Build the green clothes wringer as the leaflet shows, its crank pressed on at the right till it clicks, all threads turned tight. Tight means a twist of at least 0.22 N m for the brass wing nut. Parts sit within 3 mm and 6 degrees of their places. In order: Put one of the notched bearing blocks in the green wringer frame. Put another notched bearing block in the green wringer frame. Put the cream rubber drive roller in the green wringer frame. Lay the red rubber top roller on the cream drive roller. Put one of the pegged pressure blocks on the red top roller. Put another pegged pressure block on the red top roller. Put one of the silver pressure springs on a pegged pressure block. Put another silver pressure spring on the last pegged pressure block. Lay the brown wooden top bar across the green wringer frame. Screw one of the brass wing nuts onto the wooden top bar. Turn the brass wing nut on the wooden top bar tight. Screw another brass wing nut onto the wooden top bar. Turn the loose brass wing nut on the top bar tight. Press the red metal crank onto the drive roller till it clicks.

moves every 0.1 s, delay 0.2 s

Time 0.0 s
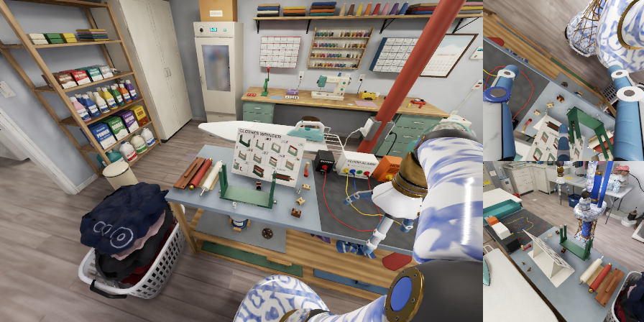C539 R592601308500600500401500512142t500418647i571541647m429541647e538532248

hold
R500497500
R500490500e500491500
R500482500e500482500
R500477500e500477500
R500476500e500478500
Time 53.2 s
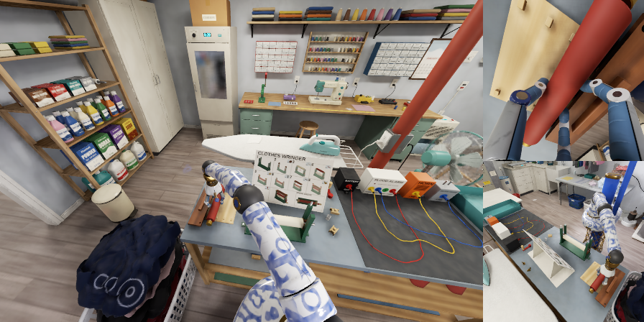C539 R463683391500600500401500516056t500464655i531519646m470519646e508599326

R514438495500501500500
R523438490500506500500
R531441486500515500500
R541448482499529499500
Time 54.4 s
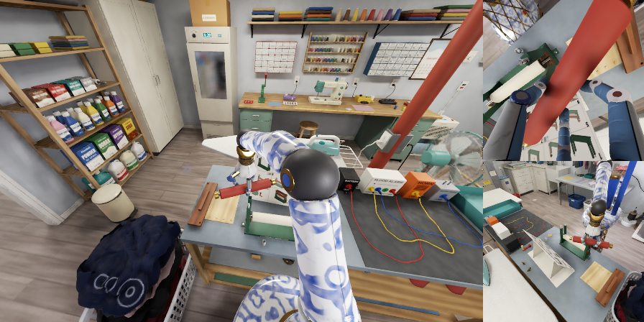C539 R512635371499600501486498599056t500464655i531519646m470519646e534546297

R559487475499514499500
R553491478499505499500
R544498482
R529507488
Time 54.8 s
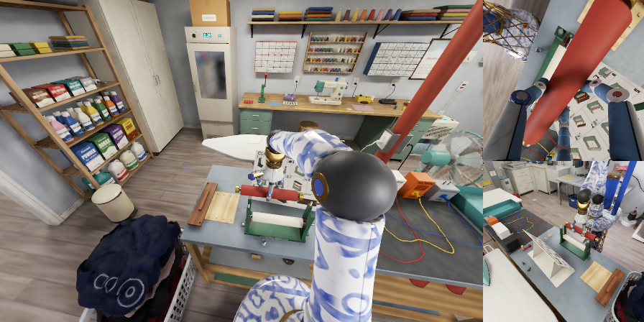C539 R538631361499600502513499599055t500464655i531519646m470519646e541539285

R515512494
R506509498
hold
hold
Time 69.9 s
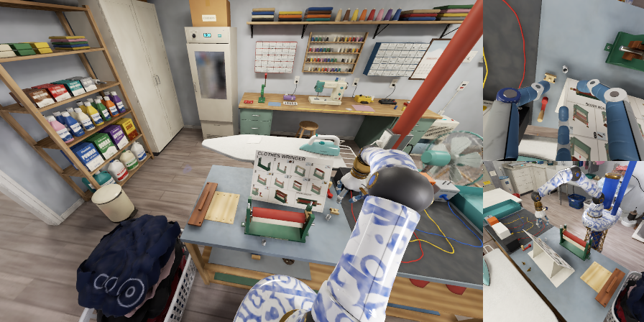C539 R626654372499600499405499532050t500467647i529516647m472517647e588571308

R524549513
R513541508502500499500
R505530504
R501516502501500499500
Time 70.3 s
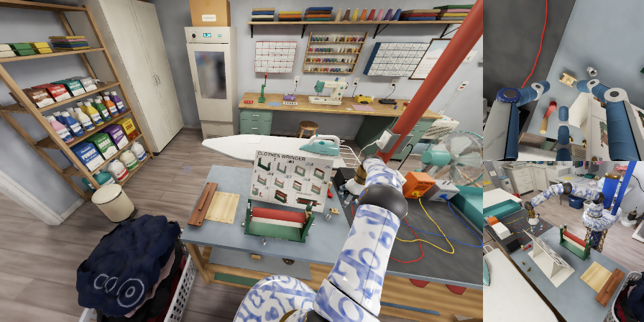C539 R639674379499600500403499525050t500467647i529516647m472517647e595591314

hold
hold
hold
R499509500
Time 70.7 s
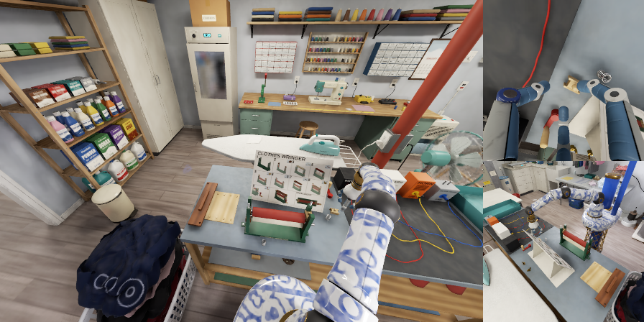C539 R640679380500600501403500525050t500467647i529516647m472517647e595594315

R499519500
R499526500
R500527500
R500523500
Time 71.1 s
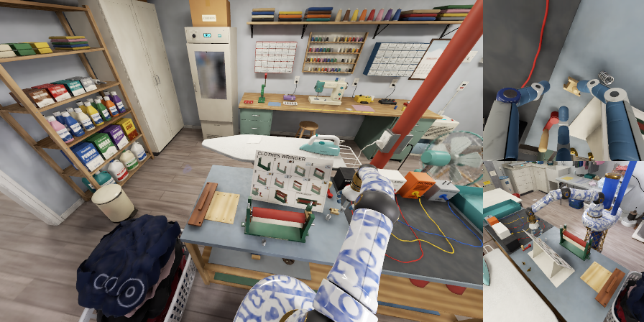C539 R639683380500600501403500525050t500467647i529516647m472517647e596597316

R500517500
R500509500
hold
hold
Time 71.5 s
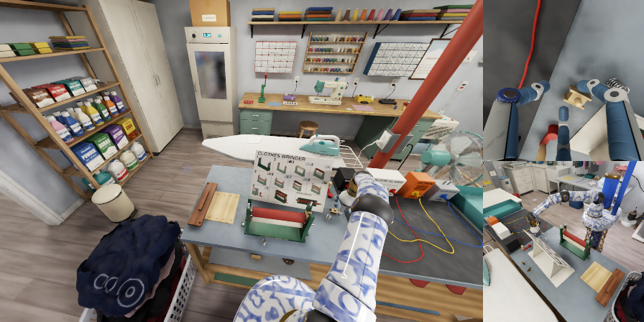C539 R639692380500600501403500525050t500467647i529516647m472517647e596602317

hold
hold
Ri494497500m506496500
Ri495498502m504497502
Ri495498501m504497501
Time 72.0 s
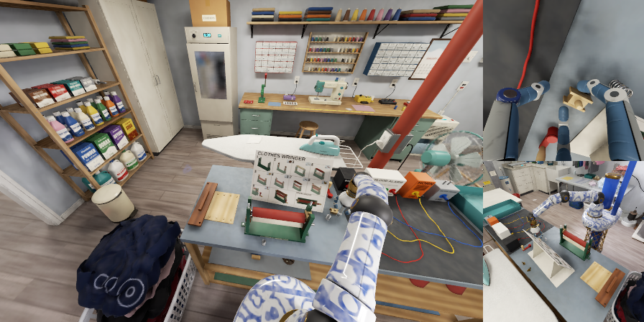C539 R639693380500600501403500525046t500467647i526515647m474515647e596601317

Ri495497501m505497501
Ri495497501m505497501
Ri495497501m505497501
Ri495497501m505497501
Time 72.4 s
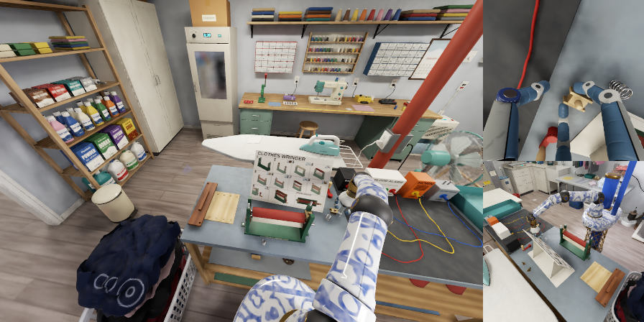C539 R639693380500600501403500525039t500467647i522513649m478512649e596601317

Ri495497501m505497501
Rm506498500
Ri493498500m508498499
Ri492498499m508498498
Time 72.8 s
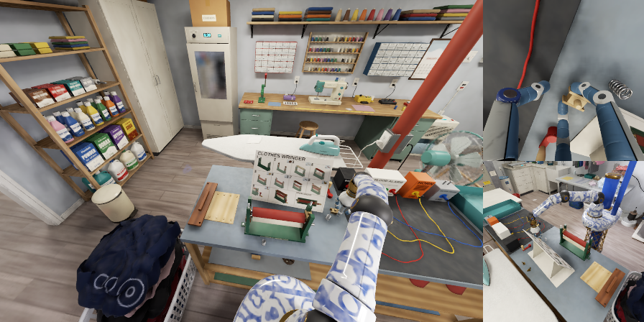C539 R639692380500600501403500525035t500467647i520510651m480510651e596601317

hold
R500498500
R500489500
R500476500
R498461499
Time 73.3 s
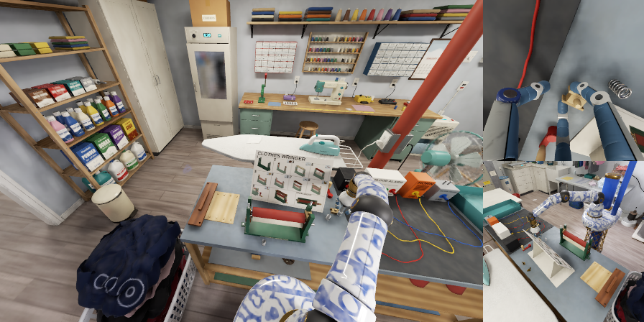C539 R639691380500600501403500525035t500467647i520510652m481509651e596600316

R495450499
R488441498
R480436496500500500500
R470439494500502500500
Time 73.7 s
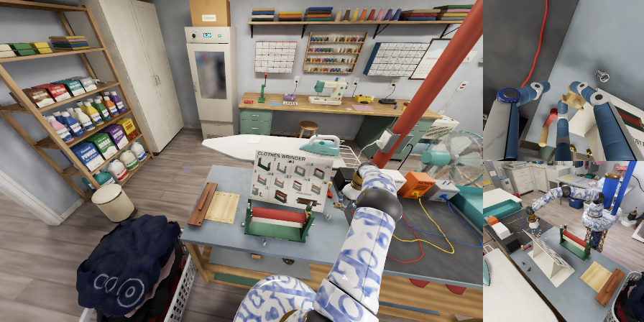C539 R637672379500600501403500525034t500467647i520510652m481509651e593587313

R461443493500506500500
R453451491499513500500
R447457490499520501500
R442465489499527501500
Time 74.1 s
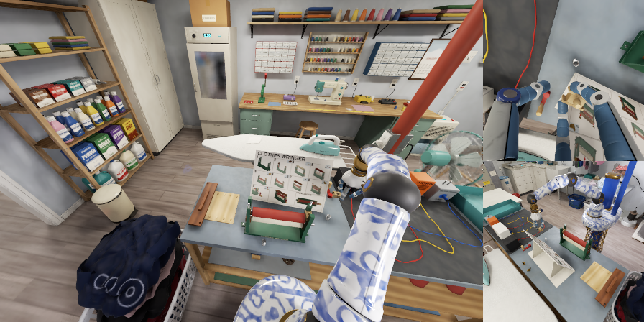C539 R619646376502600502407501537034t500467647i520510652m481509651e583565307

R438471488500532501500
R434477488500534501500
R434482487499535501500
R433487487499535501500
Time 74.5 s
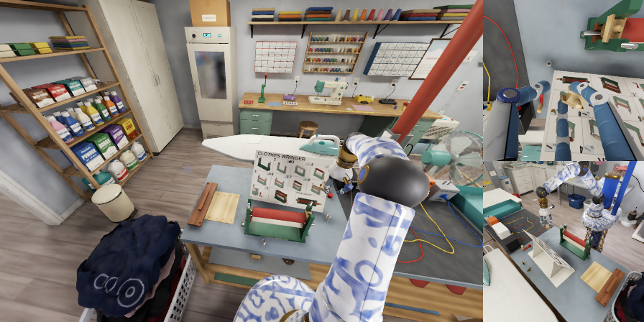C539 R597636371501600502428500569034t500467647i520510652m481509651e567550298

R432490487499535501500
R431493487500535501500
R432494487500534501500
R432494487500531501500
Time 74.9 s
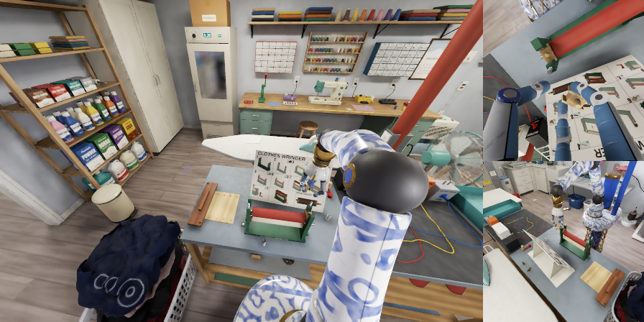C539 R566631365501600502476499597034t500467647i520510652m481509651e553542290

R432494487500528501500
R433495487499520501500
R432495487499513501500
R433498488
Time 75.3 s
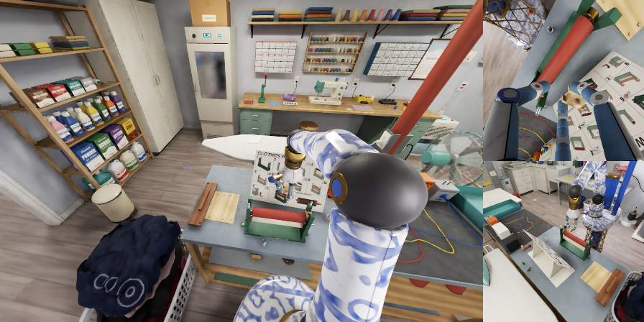C539 R541629360501600501508499600034t500467647i520510652m481509651e543538283

R435503488
R446513490
R462522492
R478526496
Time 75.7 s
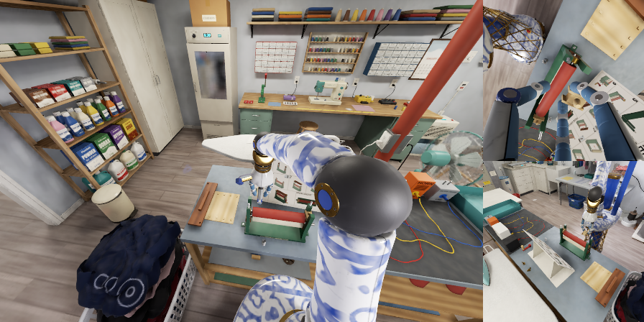C539 R515631355501600501513499599034t500467647i520510652m481509651e537538282

R489523498
R496515499
hold
hold
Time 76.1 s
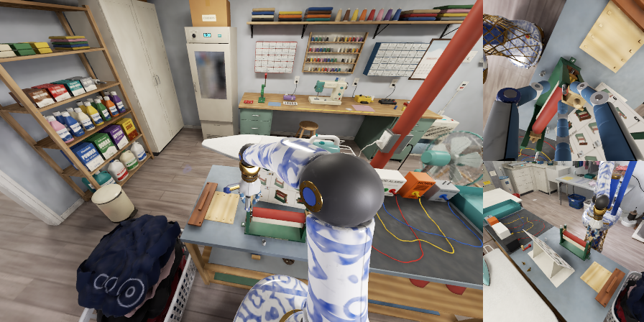C539 R509640353501600501513499599034t500467647i520510652m481509651e534540286

hold
hold
R501503501501501501500
R502506501
R502508501501500501500
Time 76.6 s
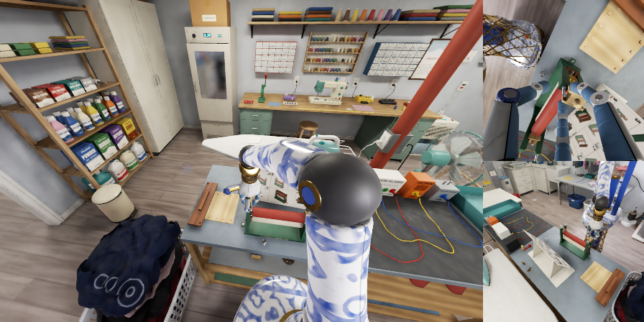C539 R509640353500600501513499599034t500467647i520510652m481509651e535540286

R501509501
R500509500
R500509500
hold
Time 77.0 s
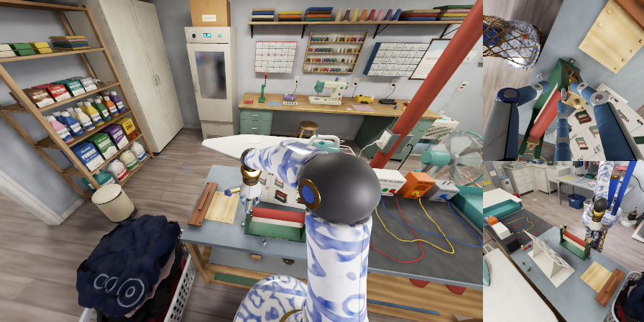C539 R509644354499600502514498599034t500467647i520510652m481509651e535540287

hold
hold
R500507500
R501514500
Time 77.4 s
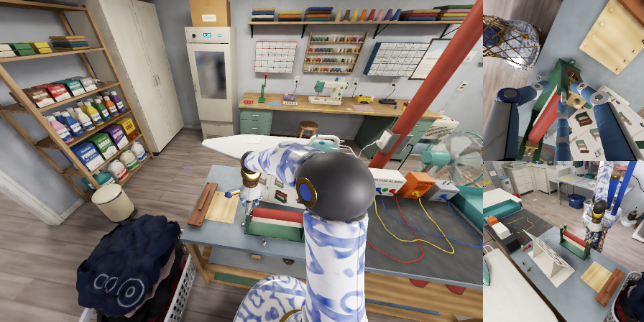C539 R509645354499600502514498599034t500467647i520510652m481509651e534541288

R501517500
R501516501
R501513501
R500509501
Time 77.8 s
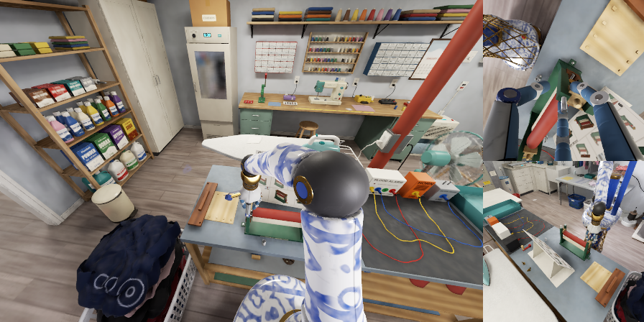C539 R510651354499600502514498599034t500467647i520509652m481509651e534542291

R500505500
hold
hold
hold
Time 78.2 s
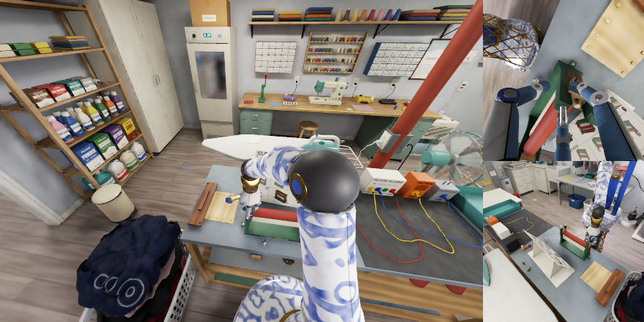C539 R510654354499600502514498599034t500467647i520509652m481509651e533543292

Ri504503499m496503499
Ri504504499
Rm496504499
Ri504503499m495504499
Ri504502499
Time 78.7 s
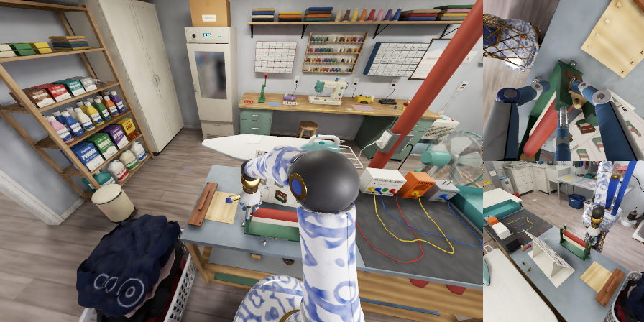C539 R510654354499600502514498599039t500467647i523512651m478511650e533543292

Ri504503499m496502499
Ri503503499m498502499
Ri502502498m499501498
hold
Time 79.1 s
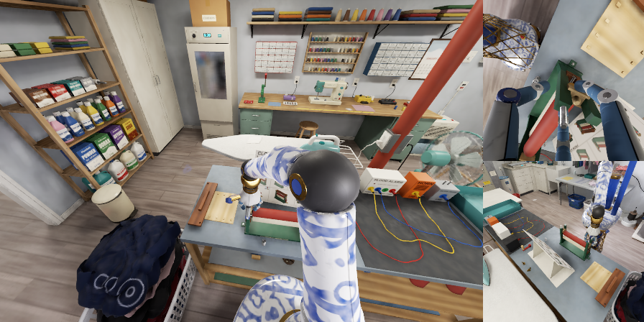C539 R510654354499600502514498599047t500467647i527515650m474515649e533543292

Ri499500498
Ri498499498m500500499
hold
R500497500t500499500i502501500m498502500
R500487500t500494500i508505500m492505500
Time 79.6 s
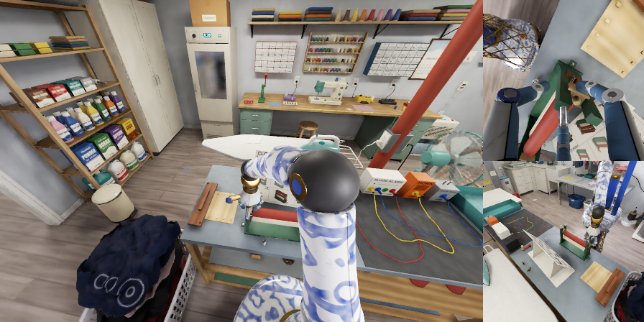C539 R510654354499600502514498599046t500467647i526515647m474515647e533543292

R500475499t500488500i512507500m488507500
R502462498t500489500i511507500m489506500
R504454496
R510460489i504502500
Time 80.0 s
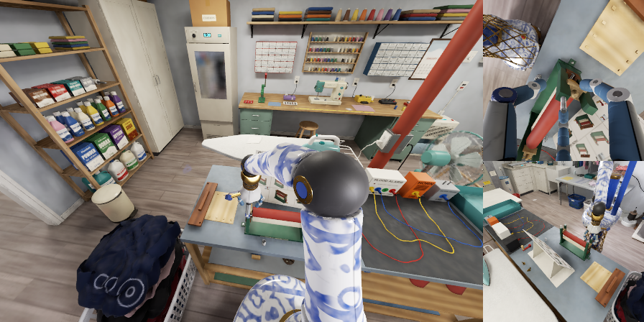C539 R510645354499600502514498599068t500457647i536521647m464521647e535540287

R516471480
R524490472m499501500
R529507468
R528528470499500499500
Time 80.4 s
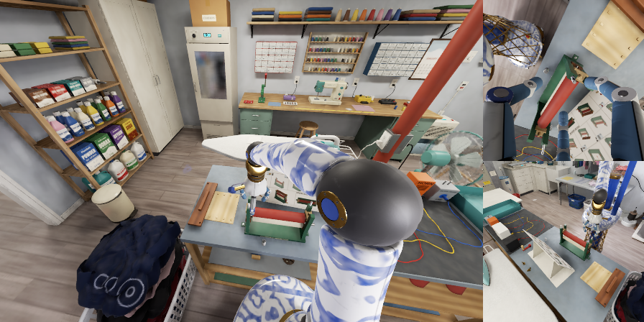C539 R516633346499600503514498599075t500455647i540523647m461523647e539536275

R523545475
R516559482
R511563488499500500500
R507563493
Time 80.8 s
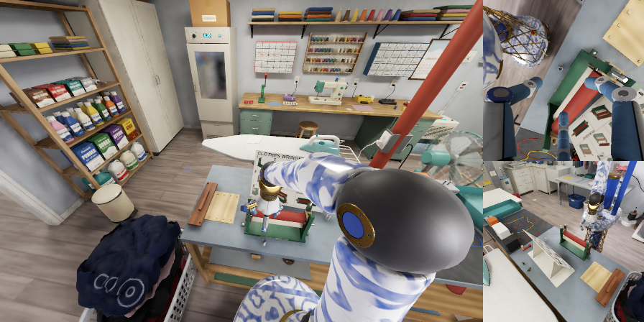C539 R526650336500600502514498599075t500454647i540523647m460523647e540535274

R504558496
R501544498
R500531499
R500515500500500500500
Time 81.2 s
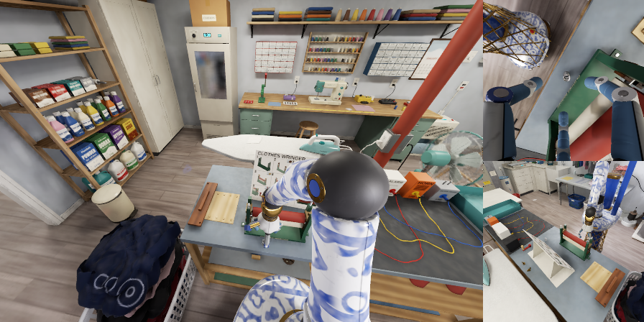C539 R528675334500600501514499599075t500454647i540523647m460523647e538542291

R500505500
hold
hold
R500509501
R499518501
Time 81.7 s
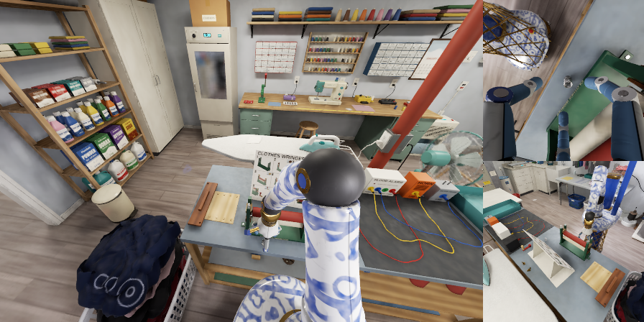C539 R528678334500600500514500599075t500454647i540523647m460523647e537544295

R499525501
R500526500
R500522500
R500517500
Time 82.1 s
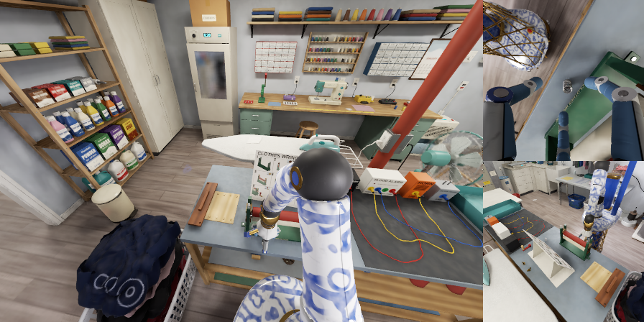C539 R528687334500600500514500599075t500454647i540523647m460523647e536550303

R500509500
hold
hold
Ri491495500m509495500
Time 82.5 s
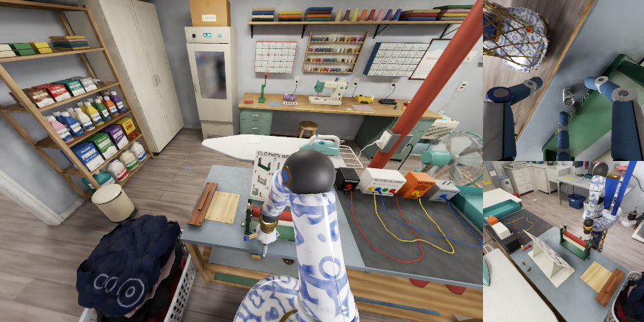C539 R528692334500600501514499599075t500454647i540523647m460523647e535553307

Ri495497503m505497503
Ri494496502m506496502
Ri492496501m507496501
Ri490494499m510494499
Ri490494499m510494499
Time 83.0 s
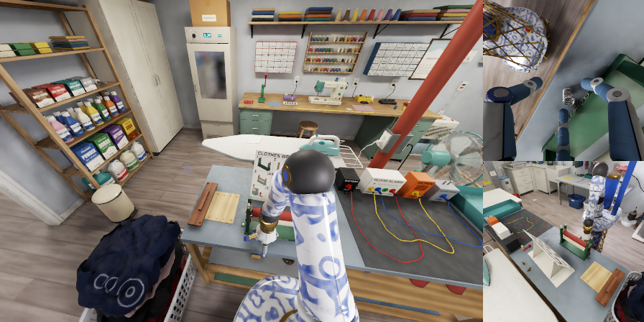C539 R528692334500600501514499599064t500454647i532518649m468519649e535553307

Ri490494499m510495499
Ri491495499m509495499
Ri491495498m509495498
Ri490495498m509494498
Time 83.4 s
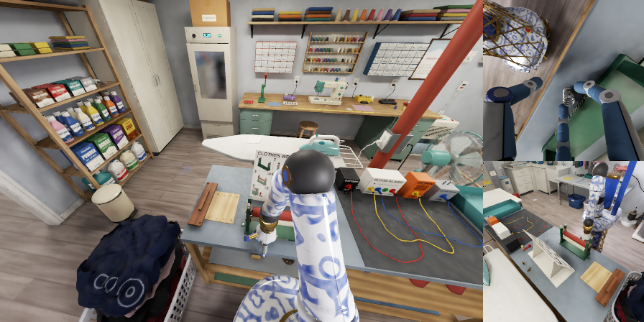C539 R528692334500600501514499599046t500454647i520511648m479512648e535553306

Ri490495497m509494497
Ri490495497m510495497
R500498499i489496496
R500488499m510499497
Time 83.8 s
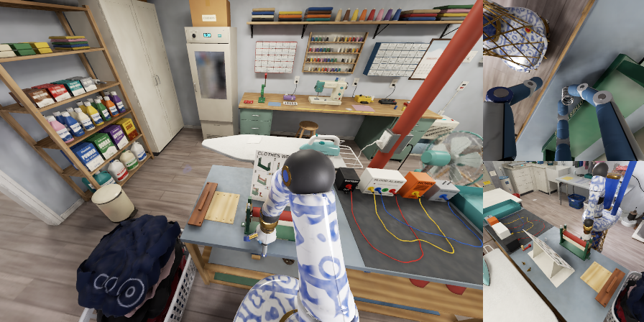C539 R528692334500600501514499599037t500454647i515507647m484507647e535553307

R500475500
R502461500
R504450501
R509440503
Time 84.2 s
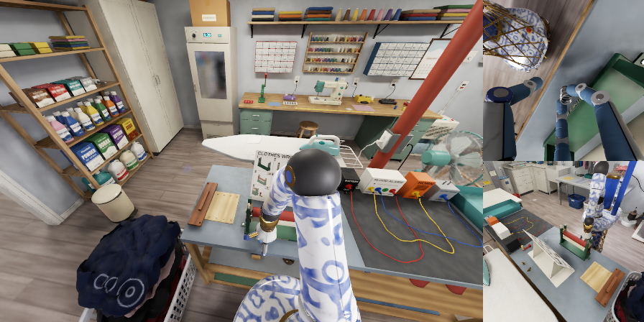C539 R528682334500600501514499599036t500454647i514506647m484505647e536547299

R515436505500500499500
R526438508
R537444510
R548455514
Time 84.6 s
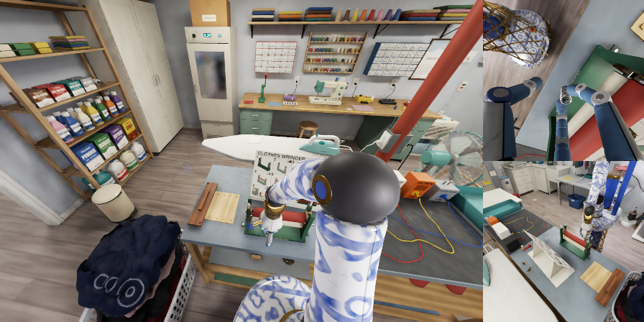C539 R532660336500600501513498599036t500454647i514506647m484505647e542537279

R557464517
R562475519
R563481520
R556490517
